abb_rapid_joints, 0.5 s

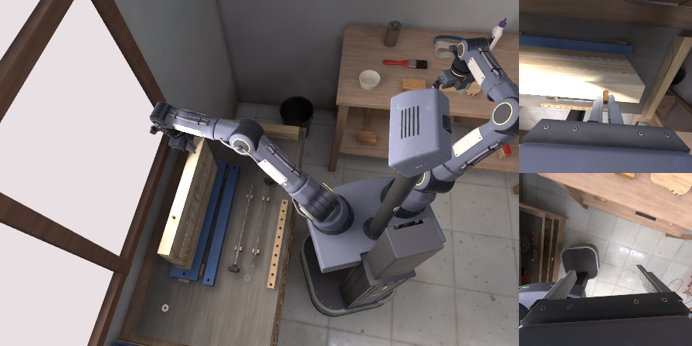R joints 9 -1 -4 98 -20 79 -10, 355 -371 400, 0 0 -100, 0 -100 0, 110. L joints 30 42 -43 39 19 101 10, 406 614 342, -8 -20 -98, 92 -38 0, 8. Torso joints 595. Base. Camera -368 391 1517, 46 -1 -89, -20 -98 -9
T_ROB_R: MoveAbsJ [9.2,-1.3,-4.4,98.2,-19.9,79.0,-10.4], vmax, fine, tool0;
T_ROB_R: g_MoveTo 110.0;
T_ROB_L: MoveAbsJ [30.0,41.6,-42.5,38.7,19.1,101.3,10.2], vmax, fine, tool0;
T_ROB_L: g_MoveTo 8.3;
Set_torso [594.7];
Set_base [0.0,0.0,0.0];

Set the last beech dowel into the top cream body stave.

T_ROB_L: MoveAbsJ [29.9,41.9,-42.4,40.2,19.1,99.6,10.0], vmax, fine, tool0;
T_ROB_L: g_MoveTo 0.3;
